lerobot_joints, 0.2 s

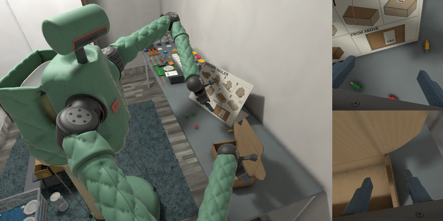R joints 67 53 -87 120 42 -69 -115, 737 -188 105, 50 9 -86, 17 -99 0, 56. L joints 104 56 -126 135 45 -78 -83, 631 275 169, 48 22 -85, 18 -97 -15, 110. Torso joints 736. Base. Camera 424 -737 989, -5 76 -65, 100 2 -5
{"right_j1.pos": 67.2, "right_j2.pos": 52.6, "right_j3.pos": -86.9, "right_j4.pos": 119.6, "right_j5.pos": 42.2, "right_j6.pos": -68.5, "right_j7.pos": -115.1, "right_grip.pos": 50, "left_j1.pos": 103.5, "left_j2.pos": 55.8, "left_j3.pos": -125.7, "left_j4.pos": 134.7, "left_j5.pos": 45.2, "left_j6.pos": -78.0, "left_j7.pos": -82.9, "left_grip.pos": 100, "t1.pos": 735.9, "forward.pos": 0.0, "left.pos": 0.0, "turn_left.pos": 0.0}

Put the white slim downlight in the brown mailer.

{"right_j1.pos": 67.1, "right_j2.pos": 52.6, "right_j3.pos": -86.9, "right_j4.pos": 119.5, "right_j5.pos": 42.1, "right_j6.pos": -68.4, "right_j7.pos": -115.1, "right_grip.pos": 50, "left_j1.pos": 103.3, "left_j2.pos": 63.1, "left_j3.pos": -123.9, "left_j4.pos": 136.3, "left_j5.pos": 44.8, "left_j6.pos": -80.2, "left_j7.pos": -89.3, "left_grip.pos": 100, "t1.pos": 736.5, "forward.pos": -0.2, "left.pos": 0.0, "turn_left.pos": 0.0}
